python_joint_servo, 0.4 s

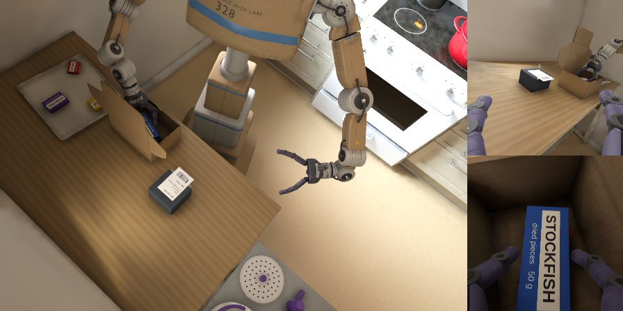R joints 12 35 -22 86 -56 -25 119, 398 -238 61, 35 46 -82, 80 -60 0, 63, tips 0 -40 146, 0 39 146. L joints 42 41 -71 29 -32 83 126, 440 316 185, 38 -92 -7, -88 -38 28, 126, tips 0 75 146, 0 -74 147. Torso joints 708. Base. Camera 1005 125 1286, -45 1 -89, -31 94 16
right.servo_j([0.209, 0.605, -0.375, 1.505, -0.976, -0.438, 2.080])
right.gripper.move(0.063)
right.move_thumb(0.000, -0.040, 0.146)
right.move_index(0.000, 0.039, 0.146)
left.servo_j([0.727, 0.724, -1.235, 0.502, -0.561, 1.442, 2.204])
left.gripper.move(0.126)
left.move_thumb(0.000, 0.075, 0.146)
left.move_index(0.000, -0.074, 0.147)
torso.move(0.708)
base.move(0.000, 0.000, 0.000)

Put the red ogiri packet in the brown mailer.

right.servo_j([0.206, 0.716, -0.265, 1.788, -1.191, -0.464, 2.397])
right.gripper.move(0.054)
right.move_thumb(0.000, -0.037, 0.146)
right.move_index(0.000, 0.035, 0.146)
left.servo_j([0.726, 0.725, -1.234, 0.504, -0.563, 1.441, 2.203])
